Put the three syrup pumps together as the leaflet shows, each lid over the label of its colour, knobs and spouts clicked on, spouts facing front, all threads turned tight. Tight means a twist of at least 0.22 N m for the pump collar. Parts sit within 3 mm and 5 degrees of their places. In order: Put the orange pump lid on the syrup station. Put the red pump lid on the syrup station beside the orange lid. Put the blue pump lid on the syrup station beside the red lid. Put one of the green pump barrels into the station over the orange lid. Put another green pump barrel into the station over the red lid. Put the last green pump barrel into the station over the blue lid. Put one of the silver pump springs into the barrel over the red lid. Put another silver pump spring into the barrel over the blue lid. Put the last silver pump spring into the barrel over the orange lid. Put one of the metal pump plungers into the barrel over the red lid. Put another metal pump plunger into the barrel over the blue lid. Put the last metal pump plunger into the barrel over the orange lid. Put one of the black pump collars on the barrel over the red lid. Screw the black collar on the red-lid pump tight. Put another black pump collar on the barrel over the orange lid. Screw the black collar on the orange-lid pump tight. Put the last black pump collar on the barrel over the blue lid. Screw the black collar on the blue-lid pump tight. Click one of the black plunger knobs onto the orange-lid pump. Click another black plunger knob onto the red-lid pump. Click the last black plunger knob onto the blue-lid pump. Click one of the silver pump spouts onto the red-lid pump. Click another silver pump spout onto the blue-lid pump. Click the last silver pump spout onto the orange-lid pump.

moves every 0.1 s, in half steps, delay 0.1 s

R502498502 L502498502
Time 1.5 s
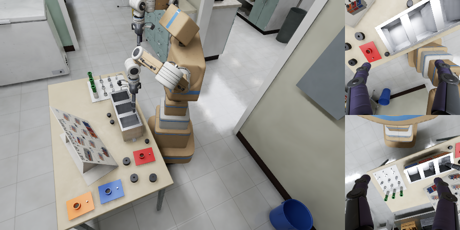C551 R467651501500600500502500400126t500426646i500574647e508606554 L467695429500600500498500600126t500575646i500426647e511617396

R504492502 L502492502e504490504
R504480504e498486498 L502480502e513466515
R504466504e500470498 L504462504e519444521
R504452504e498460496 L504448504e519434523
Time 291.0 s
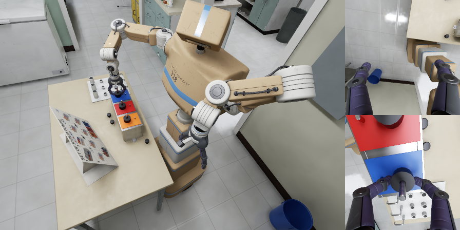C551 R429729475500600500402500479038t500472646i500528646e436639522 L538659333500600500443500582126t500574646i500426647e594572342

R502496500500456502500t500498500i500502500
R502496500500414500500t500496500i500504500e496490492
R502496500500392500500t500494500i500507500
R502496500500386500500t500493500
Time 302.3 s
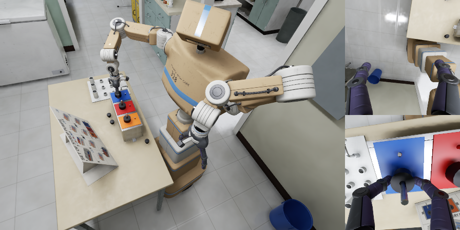C551 R430730474500600500520500402038t500472645i500527646e436637522 L538659333500600500443500582126t500574646i500426647e594572342

R502498502500532500500
R502498502500534500500
R502498500500534500500
R502498500500534500500
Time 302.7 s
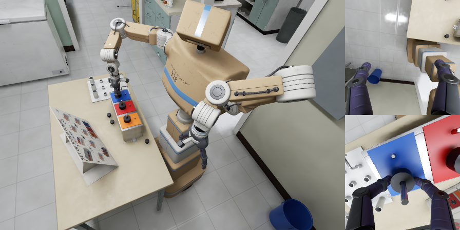C551 R430730474500600500496500400038t500472645i500527646e436637522 L538659333500600500443500582126t500574646i500426647e594572342

R502498502500532500500
R502498502500532500500
R502498502500534500500
R502498502500534500500
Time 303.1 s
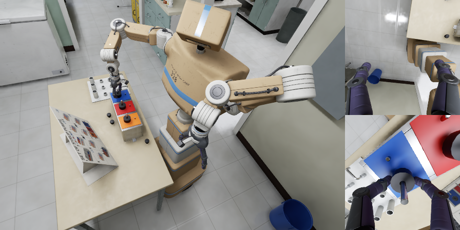C551 R430730474500600500472500404038t500473645i500527646e436638522 L538659333500600500443500582126t500574646i500426647e594572342

R502498502500534500500
R502498502500532500500
R502498500500524500500
R502498500500494500500
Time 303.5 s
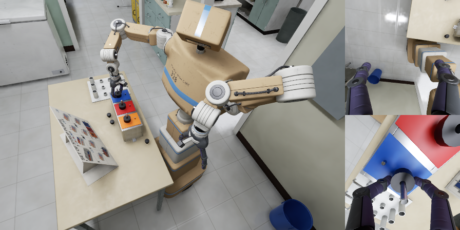C551 R430730474500600500451500413038t500473645i500527646e436639522 L538659333500600500443500582126t500574646i500426647e594572342

hold
hold
hold
hold
R502498500500512500500t500528489i500459481
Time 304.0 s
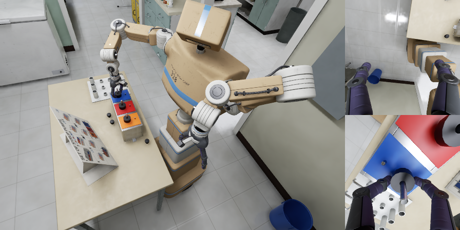C551 R430730474500600500455500410038t500473645i500527646e436639522 L538659333500600500443500582126t500574646i500426647e594572342

R502498502500522500500t500529488i500458479
R502498502500518500500t500530488i500457479
hold
hold
